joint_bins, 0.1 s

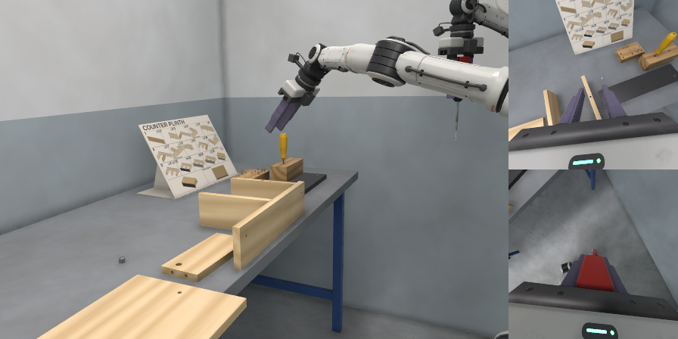R joints 139 57 -104 105 -57 111 -100, 360 -290 352, 0 0 -100, -50 -87 0, 42. L joints 107 3 -107 38 -92 61 -140, 774 92 271, 64 1 -77, 2 -100 0, 44. Torso joints 315. Base. Camera -25 1102 420, 65 -73 -21, -75 -66 -3

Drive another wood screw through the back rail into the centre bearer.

128 128 128 128 128 128 128 63 128 129 128 130 128 128 129 87 128 128 128 133
